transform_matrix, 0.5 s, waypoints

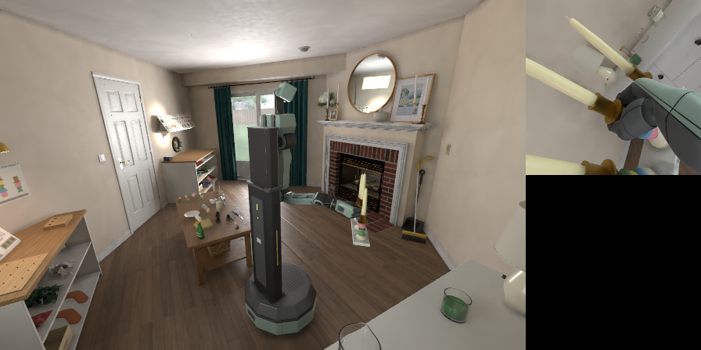R 250 -515 262, 88 -47 -9, -48 -85 -22, 0, tips 18 52 146, 29 68 149, 8 66 147, -14 52 67. Base. Camera -939 -1136 853, 56 78 -29, 80 -59 -4
matrix: -0.027 -0.479 0.877 0.250 -0.238 -0.849 -0.471 -0.515 0.971 -0.222 -0.091 0.262; gripper: 0.000; thumb: 0.018 0.052 0.146; index: 0.029 0.068 0.149; middle: 0.008 0.066 0.147; ring: -0.014 0.052 0.067
base: 0.000 0.000 0.000

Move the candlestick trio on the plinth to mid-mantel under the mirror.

matrix: -0.014 -0.482 0.876 0.248 -0.241 -0.849 -0.470 -0.514 0.970 -0.217 -0.104 0.266; thumb: 0.021 0.065 0.141; index: 0.029 0.061 0.146; middle: 0.007 0.060 0.145
base: 0.035 0.001 0.027
